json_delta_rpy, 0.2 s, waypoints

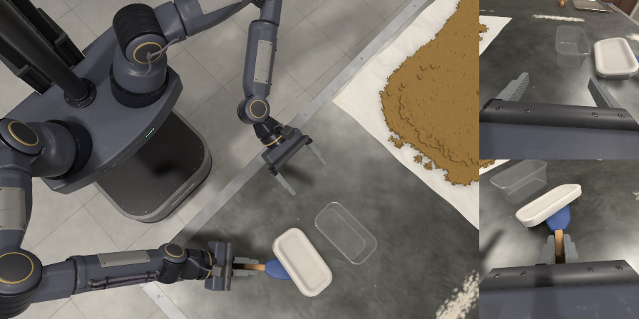R 639 1 46, 64 55 -53, 65 -76 1, 15. L 579 266 63, 92 -4 -39, -4 -100 0, 104. Camera 593 14 1045, -17 16 -97, 71 70 -1

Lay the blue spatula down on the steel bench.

{"right": {"position": {"x": 0.4, "y": 2.1, "z": 1.1}, "rotation": {"roll": -7.5, "pitch": 1.2, "yaw": -0.1}, "grip": 0.00}, "left": {"position": {"x": -0.1, "y": 0.0, "z": 0.2}}}
